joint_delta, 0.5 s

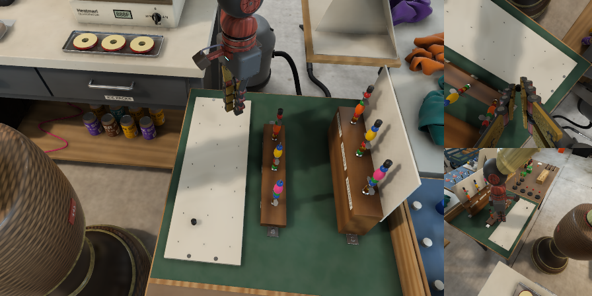R joints -12 21 29 84 0 45 -8, 626 133 111, 1 1 -100, -35 94 0, 9. Torso joints 257. Camera 514 -365 665, 9 57 -82, 99 -16 -1

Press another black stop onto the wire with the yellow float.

R588531459438495576635491
